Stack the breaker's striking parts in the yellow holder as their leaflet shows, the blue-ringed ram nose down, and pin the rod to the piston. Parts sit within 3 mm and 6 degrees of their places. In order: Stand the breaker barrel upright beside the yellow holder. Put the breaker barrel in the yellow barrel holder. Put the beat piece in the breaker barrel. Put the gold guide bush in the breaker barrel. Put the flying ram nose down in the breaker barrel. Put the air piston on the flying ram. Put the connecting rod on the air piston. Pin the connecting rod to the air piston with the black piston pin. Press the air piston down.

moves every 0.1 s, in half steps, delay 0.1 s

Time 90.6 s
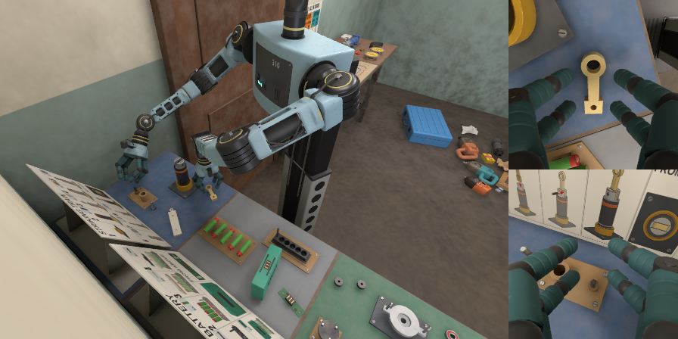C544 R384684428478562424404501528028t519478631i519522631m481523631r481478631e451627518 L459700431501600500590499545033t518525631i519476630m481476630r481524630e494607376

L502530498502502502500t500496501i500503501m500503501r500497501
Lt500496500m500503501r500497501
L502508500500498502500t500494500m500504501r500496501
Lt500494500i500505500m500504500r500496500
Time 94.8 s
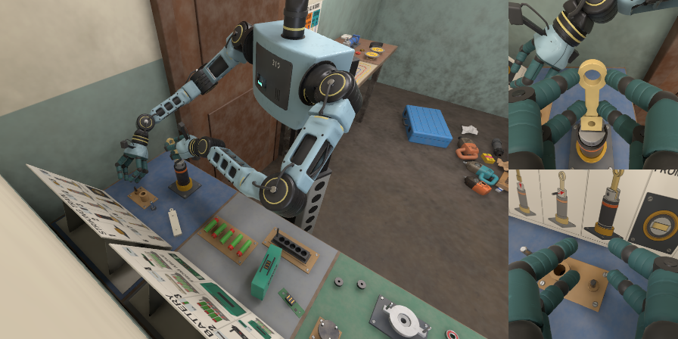C544 R384683428478562424404501528028t519478631i519522631m481523631r481478631e451627518 L430655440428542555561500579020t518517630i519481631m481487631r481511630e521623354

hold
hold
L504500501502498502500
L504504501504498502500e513518510
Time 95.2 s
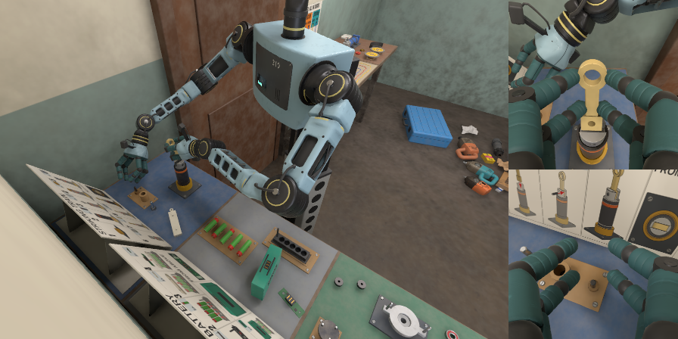C544 R384684428478562424404501528028t519478631i519522631m481523631r481478631e451627518 L430656440427541555560500580020t518517630i519481631m481487631r481511630e522624355

L504508501504498502500e518524514
L504512501e516524514
L504512501e513518512
L504512501e509516509
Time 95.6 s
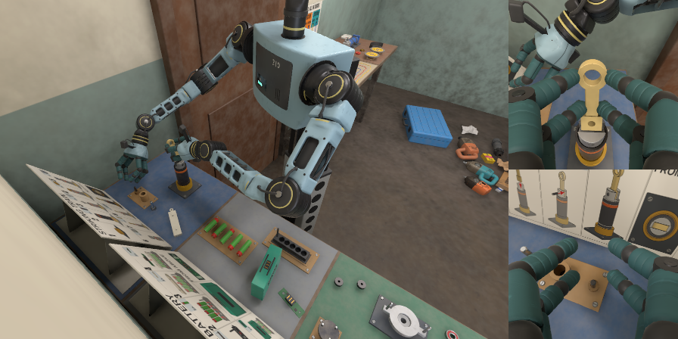C544 R384684428478561424404501528028t519478631i519522631m481523631r481478631e451627518 L430657441426539555560499580020t518517630i519481631m481487631r481511630e525627357

L502508500e507512509
L500506500e505510511
L500502500502500502500e507512511
L502500500503500504500e513514510
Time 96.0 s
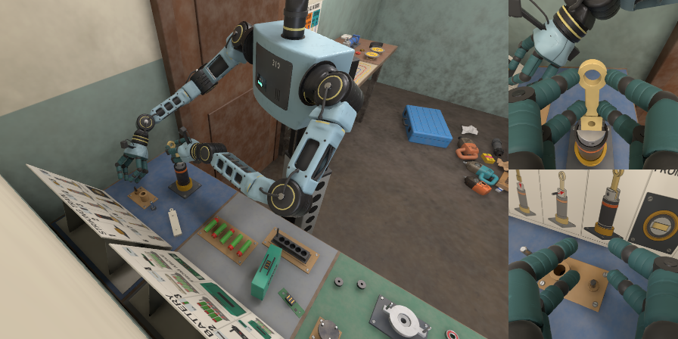C544 R384683428478562424404501528028t519478631i519522631m481523631r481478631e451627518 L430659441426539555560499580020t518517630i519481631m481487631r481511630e526629358

L506500499509500511500e524524513
L509500495514500518500
L513502492517498524500
L515504490519498527500
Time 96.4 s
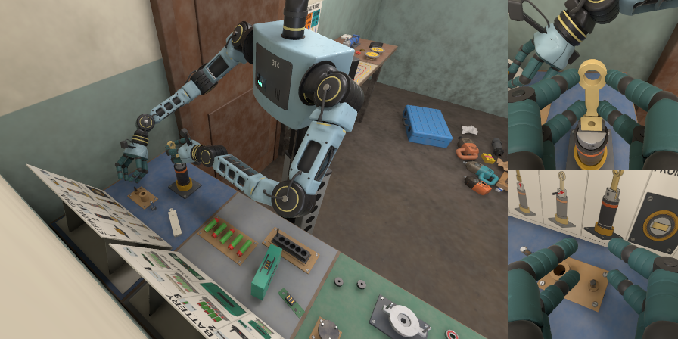C544 R384684428478562424404501528028t519478631i519522631m481523631r481478631e451627519 L430659441424531557560499580020t518517630i519481631m481487631r481511630e532634360

L515504490519500527500
L515506490519500525500
L515506490519500525500
L513508490517498524500
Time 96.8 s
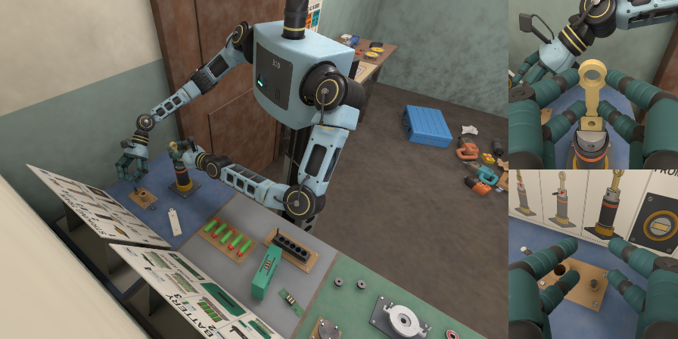C544 R384683428478561424404501528028t519478631i519522631m481523631r481478631e451627518 L432659439421514560560499580020t518517630i519481631m481487631r481511630e539638364

L513510492516498520500t500486495i500526488e513508512
L511510493512500516500e503504506
L509512495e496500501
L504514497503500504500e494500501
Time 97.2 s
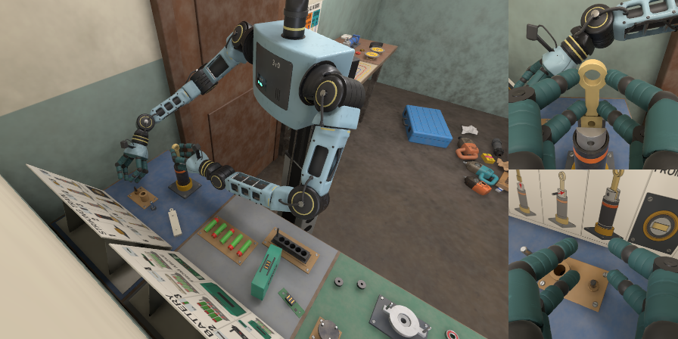C544 R384683428478561424404501528028t519478631i519522631m481523631r481478631e451627518 L434660438420500560560499580020t518518630i519481631m481487631r481511631e540640366

L504514499e492498501
L504514499e492498499
L504512499e492496499
L504512499e490496497
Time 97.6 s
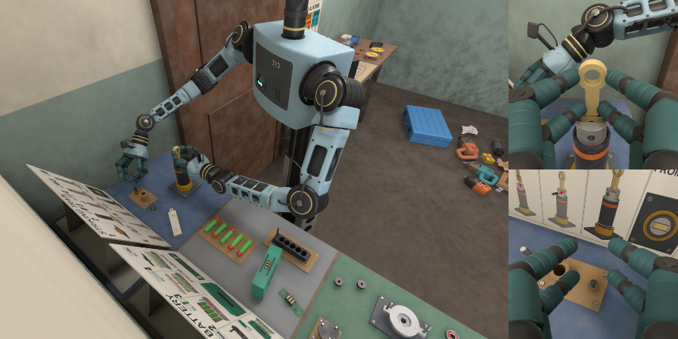C544 R384684428478561424404501528028t519478631i519522631m481523631r481478631e451627518 L434663438420498560560498580020t518518630i519481631m481487631r481511631e540639366

hold
L502504498
hold
hold
